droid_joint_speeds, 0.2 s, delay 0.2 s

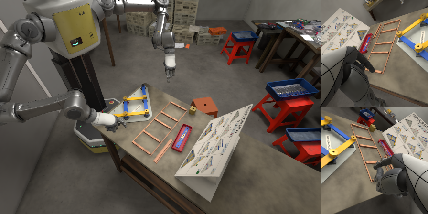R joints 25 59 -36 121 57 -59 9, 572 -251 108, 0 0 -100, 71 71 0, 0, tips 27 86 101, 31 119 131, 6 44 70, -11 41 63. L joints 50 74 -68 124 59 -40 24, 575 245 141, 0 -1 -100, -70 71 0, 46, tips 12 -8 134, 16 -93 136, 7 -47 80, -11 -44 71. Torso joints 722. Base. Camera 1032 -496 822, -37 55 -75, 81 58 3

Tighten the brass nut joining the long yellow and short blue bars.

done
